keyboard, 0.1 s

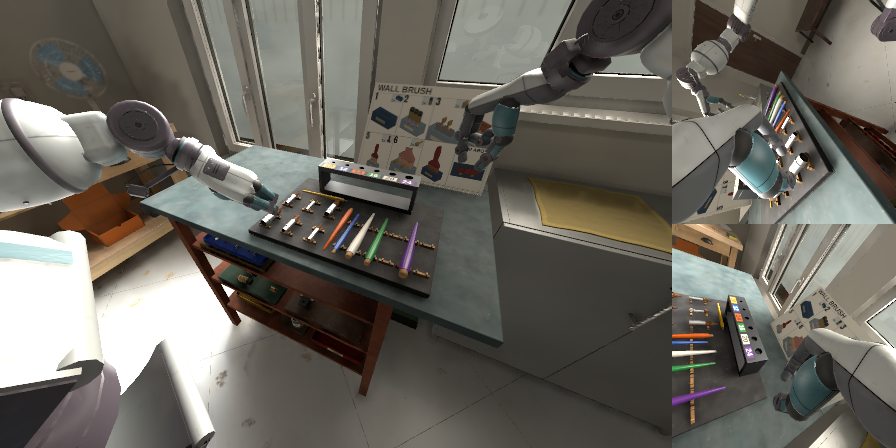R 294 201 460, -1 100 0, -34 0 94, 13, tips 22 34 153, 23 81 155, 8 55 93. L -174 317 441, 29 84 46, -90 8 43, 17, tips 21 -31 153, 23 -84 155, 8 -55 93. Camera 387, 0 64 77, 100 0 0

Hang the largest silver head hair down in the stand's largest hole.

R> x1 L> f3 s1
